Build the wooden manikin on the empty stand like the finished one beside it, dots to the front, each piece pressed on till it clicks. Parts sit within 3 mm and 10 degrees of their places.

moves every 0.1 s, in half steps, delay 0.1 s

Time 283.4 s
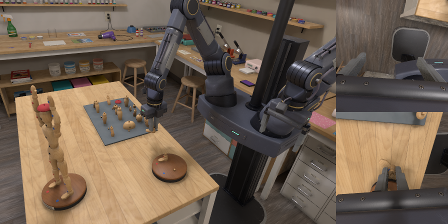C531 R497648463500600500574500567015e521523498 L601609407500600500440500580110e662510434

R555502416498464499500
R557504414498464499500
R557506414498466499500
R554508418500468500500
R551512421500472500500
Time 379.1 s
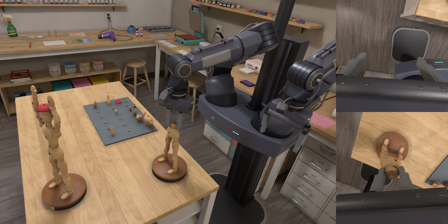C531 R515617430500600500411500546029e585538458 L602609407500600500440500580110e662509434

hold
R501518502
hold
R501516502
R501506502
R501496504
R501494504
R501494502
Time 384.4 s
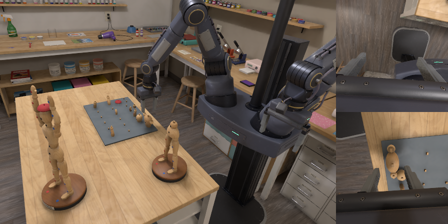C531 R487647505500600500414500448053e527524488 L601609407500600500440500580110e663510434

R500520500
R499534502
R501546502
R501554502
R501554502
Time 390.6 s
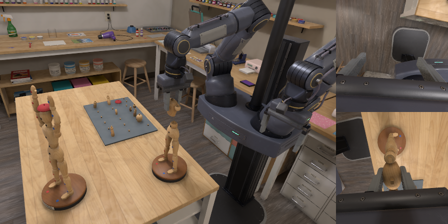C531 R513601434500600500414500448034e578522471 L602609407500600500440500580110e662510434

R513508483
R509508490
R505508495
R502508499
R501508502
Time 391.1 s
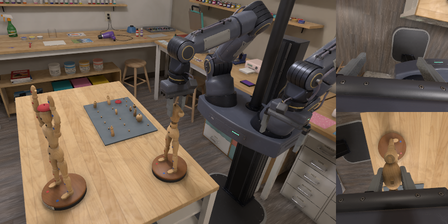C531 R515604430501600500414500449034e580524469 L602609407500600500440500580110e662510434

R501508504
R501508504
R499510502
R499510502
hold
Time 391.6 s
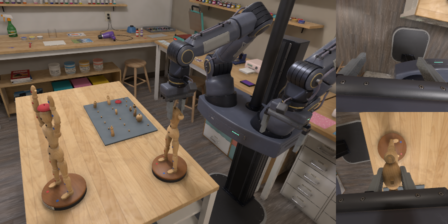C531 R515607430501600499414500449034e580525468 L602609407500600500440500580110e662510434

hold
R501508504
R501514504500500500500
R501518502
R501520502
hold
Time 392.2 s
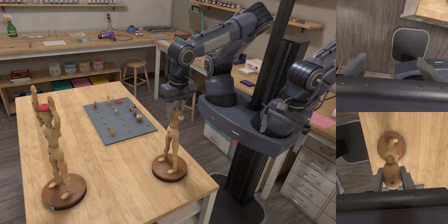C531 R515607430500600499414499449034e580525468 L602609407500600500440500580110e662510434

hold
R501508502
R501496502
R501494502
hold
hold
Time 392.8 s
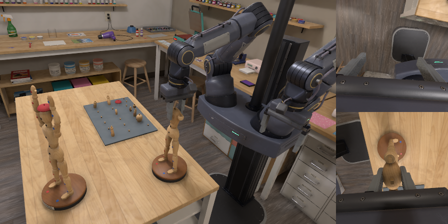C531 R515607430500600500414500449034e580525468 L601609407500600500440500580110e663510434

R501494502
R501494502500500500516
hold
hold
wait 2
R499500504
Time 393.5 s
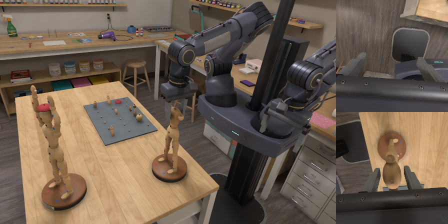C531 R516606430500600500414500449050e580525468 L602609407500600500440500580110e663510434

hold
hold
R501486504498500499485
R501472504
R495456511500496500500
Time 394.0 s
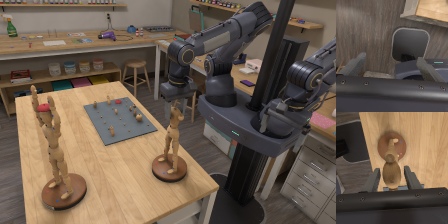C531 R515606430500600499414500449050e580525469 L602609407500600500440500580110e662510434

R483452524500490500500
R465466552500482500500e478476525
R447488579500474500500e467474528
R441506592500468500500e458472532
R440514595500466500500
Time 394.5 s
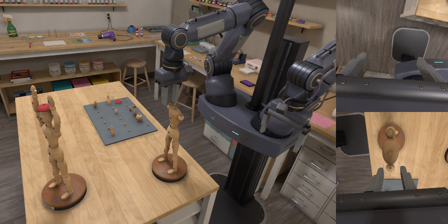C531 R508597440500600499421500438035e575519475 L602609407500600500440500580110e662510434

R444518596500464500500
R448522596502464501500
R450524596502464501500
R453524595500462500500
R454526597499460502500e448488544
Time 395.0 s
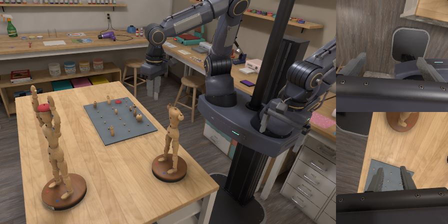C531 R493602466501600500446500416035e561512486 L602609407500600500440500580110e662509434

R457528596499462502500e451494540
R462528593500462500500
R462530593502460501500
R463530594501462502500
R466532592500462500500
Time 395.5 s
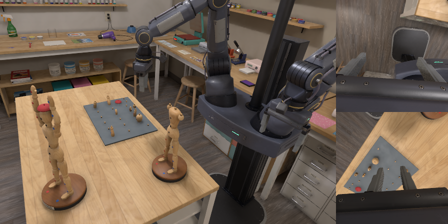C531 R481610492501600500481500402035e546510499 L601609407500600500440500580110e663510434

R468534593500462500500
R467536597499462502500
R471538596499462502500
R473540596502462501500e447520533
R475546597502462501500e445526532
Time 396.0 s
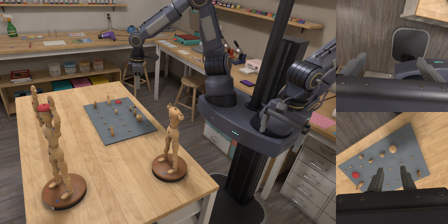C531 R471621517500600499516499401035e532512512 L601609407500600500440500580110e663510434

R476550593500462500500e444530538
R479554592499466502500e445534541
R484560589499468502500
R489562570500472500500
R494558550502476501500
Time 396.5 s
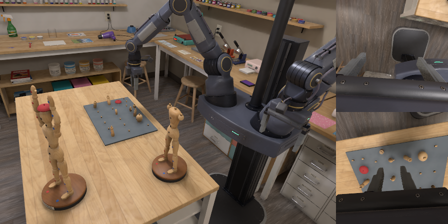C531 R465635542500600500548500412035e516521522 L601609407500600500440500580110e663510434

R498548529501484502500
R501534513499490502500
R501516504
hold
R502498499
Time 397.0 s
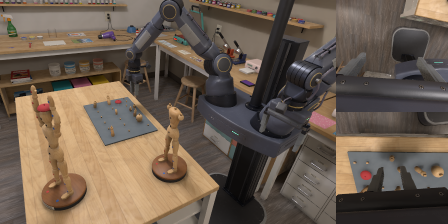C531 R463647550500600500560500420035e508528527 L601609407500600500440500580110e663510434

hold
hold
hold
R502498499
hold
R502498499
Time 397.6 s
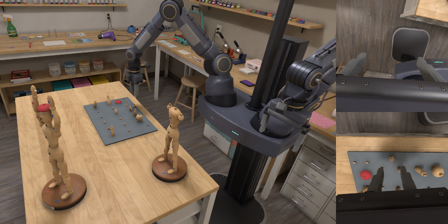C531 R464647550500600500560500420035e508528527 L601609407500600500440500580110e663510434

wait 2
R502506501
R502516501
R502528501500498500500
R503542503
R501556502
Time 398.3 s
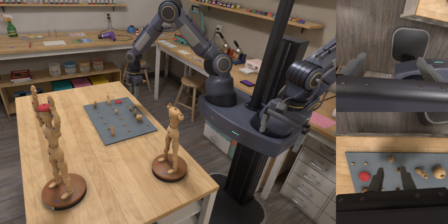C531 R464651549500600500560500420035e506530527 L601609407500600500440500580110e663510434

R501562502
R502556501
R504548501
R502532501
R502520501
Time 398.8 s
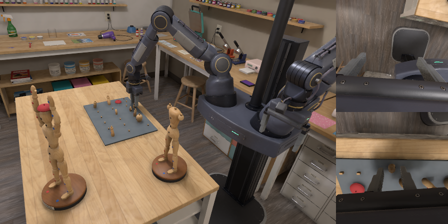C531 R464666550500600500561500421035e499541530 L601609407500600500440500580110e663510434

R502510501
hold
hold
hold
R502498499500500500465
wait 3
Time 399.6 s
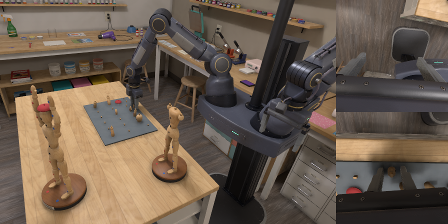C531 R464669550500600500561500420035e497543530 L601609407500600500440500580110e663510434

hold
hold
hold
hold
R502486501
R502472501e509482490
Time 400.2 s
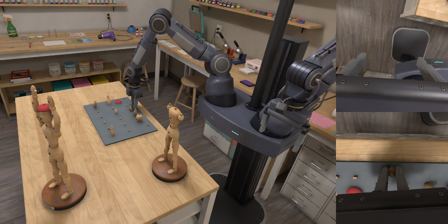C531 R464669550500600500561500420015e497543530 L601609407500600500440500580110e663510434

R502454499500504500500e519470484
R504438493500510500500e530458481
R512420478500518500500
R519412462500524500500
R525414447500528500500
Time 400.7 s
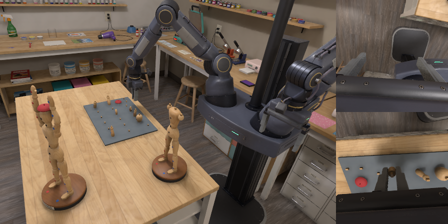C531 R465653546500600500552500415015e504533526 L601609407500600500440500580110e663510434

R530420436500530500500
R533428428501532498500
R534432424501532498500
R537438421500534500500e567460454
R537442421500534500500e566466456
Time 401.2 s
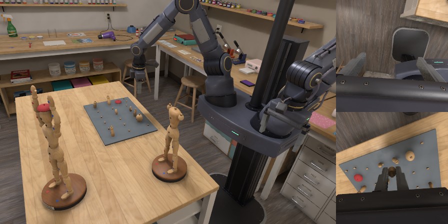C531 R473633528500600500525501403015e522517515 L601609407500600500440500580110e663510434

R536444417500536500500e570472459
R537446413498536499500e571478462
R539448413498536499500
R539450413500536500500
R539452413500538500500
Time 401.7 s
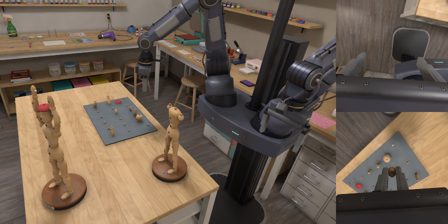C531 R483618505500600500492500400015e542510504 L601609407500600500440500580110e662510434

R539452411500538500500
R539454411498536499500
R539456411498536499500e562508451
R539458411501538498500e560514448
R539460411500536500500e556518455
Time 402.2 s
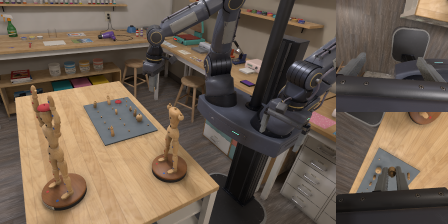C531 R494605480500600500458500409015e560509492 L602609407500600500440500580110e662509434

R540460409498534499500
R539462411498534499500
R539466413500534500500
R540466409500532500500
R540468409498530499500
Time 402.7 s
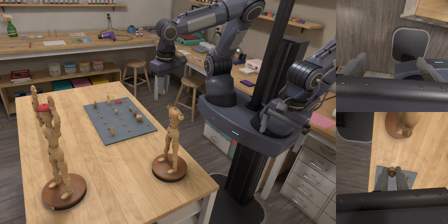C531 R504595455500600501431500428015e575515481 L602609407500600500440500580110e662510434

R539472411498530499500e527532462
R534482422498524499500e522532465
R528492437498518499500
R520504458498514499500
R510512478500508500500
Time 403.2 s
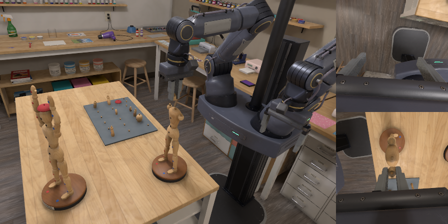C531 R514590433500600500416500446015e581523471 L602609407500600500440500580110e663510434

R504508493500504500500
hold
hold
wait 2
R498498506
R498498508
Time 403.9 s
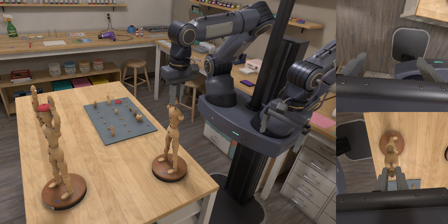C531 R515592431500600500415500448015e582525469 L602609407500600500440500580110e663510434

hold
hold
hold
R502502501
R504506499
R505508497
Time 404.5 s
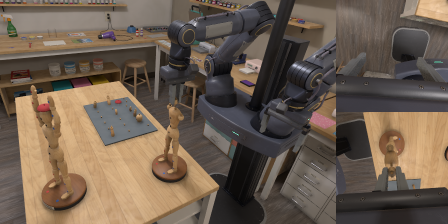C531 R514592431500600500415500448015e582524470 L602609407500600500440500580110e663510434

R504508499
R504508501
R501506502
R501506502
R501506502
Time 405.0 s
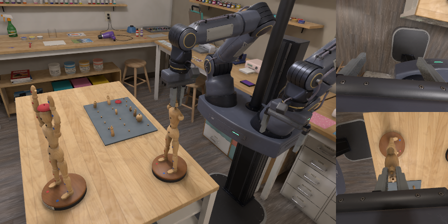C531 R515595430500600500415500448015e582525469 L602609407500600500440500580110e663510434

R501508504
R499510504
R499510502
R501510502
hold
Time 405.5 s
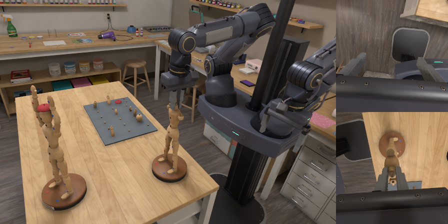C531 R515598430500600500415500448015e582526468 L602609407500600500440500580110e663510434

R501502504
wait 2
R501508504
R501514504
R501518504
R501522504
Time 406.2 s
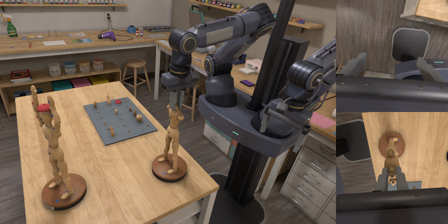C531 R515598430500600500415499448015e583526468 L602609407500600500440500580110e663510434

hold
hold
hold
R501504504
R501496504
R499494502
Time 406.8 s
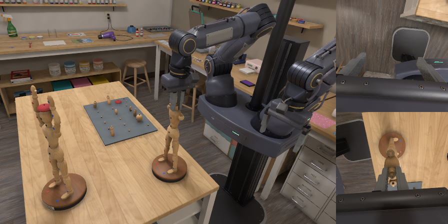C531 R515599431500600500415500448016e583526468 L602609407500600500440500580110e663510434

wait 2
R501498504
R501500504500500500513
hold
R499502502
R499502502
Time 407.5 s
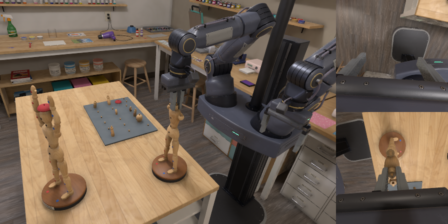C531 R515598431500600501415500448016e583526468 L602609407500600500440500580110e663510434

hold
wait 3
R501490504
R501480504
R501476502
R499480502498500499500e502498501
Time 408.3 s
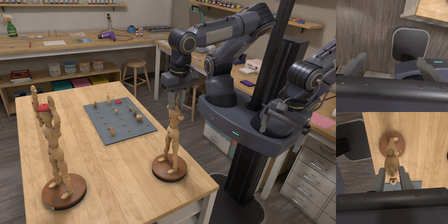C531 R515597431500600500414500448029e582525469 L602609407500600500440500580110e663510434

R499488504
hold
hold
hold
R501498502500500500471
hold
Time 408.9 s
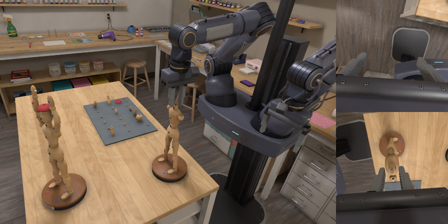C531 R515594431500600500414500448029e583525469 L602609407500600500440500580110e662510434

hold
hold
hold
hold
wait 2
R499508504498500501500
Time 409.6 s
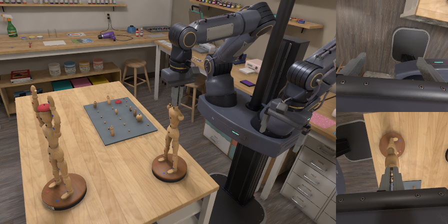C531 R515594430500600500415500448004e583525469 L602609407500600500440500580110e662510434

R499518504
R501524504
R501528502500500500500
R499526502
hold
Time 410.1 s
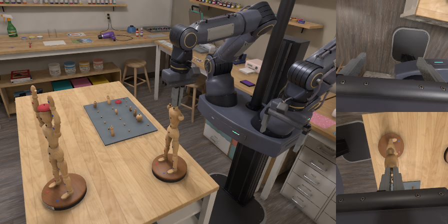C531 R515595430499600498415498448004e583525469 L602609407500600500440500580110e662509434

R499526504
hold
R501524504
R499510504
R499498504
R499494502
hold
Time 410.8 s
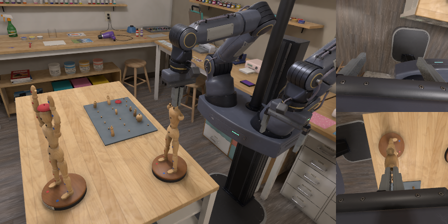C531 R515595431500600499415499448004e583525469 L602609407500600500440500580110e662510434

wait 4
R501492502
R501490502
hold
hold
R502490501498500499519
hold
hold
hold
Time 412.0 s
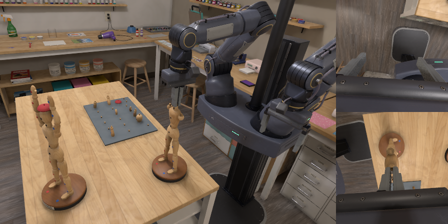C531 R515595430500600499414499448004e583525469 L602609407500600500440500580110e663510434

hold
hold
hold
hold
hold
R501500504
